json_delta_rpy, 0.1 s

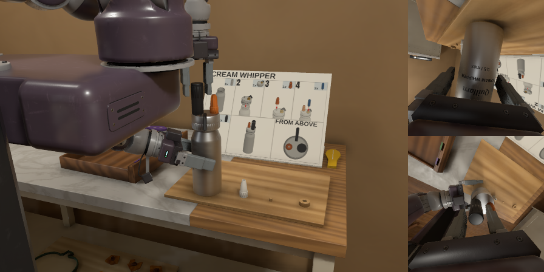R 384 -131 282, 0 0 -100, 60 -80 0, 44. L 390 -147 108, 47 -82 -33, 87 50 0, 94. Base. Camera -362 -435 447, 88 34 -33, 35 -94 -2

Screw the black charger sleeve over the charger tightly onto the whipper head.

{"right": {"position": {"x": 0.2, "y": -0.1, "z": 4.5}, "rotation": {"roll": 0.0, "pitch": 0.1, "yaw": 0.3}}, "left": {"position": {"x": -1.9, "y": 3.9, "z": 0.5}}}
